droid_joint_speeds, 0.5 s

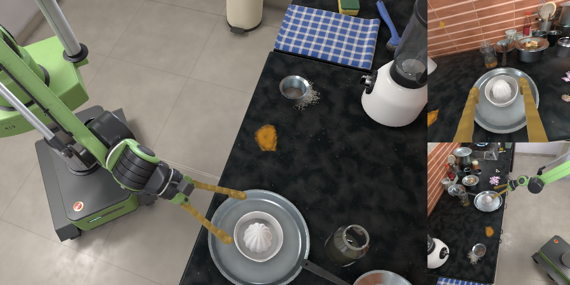R joints -25 31 138 30 38 143, 798 442 970, 58 61 -54, 73 -68 0, 93. Torso joints 208. Camera 1018 340 1768, -46 16 -87, 41 91 -6

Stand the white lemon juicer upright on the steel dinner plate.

[0.03, -0.17, -0.05, 0.04, 0.02, -0.04, 0.00, 0.000]
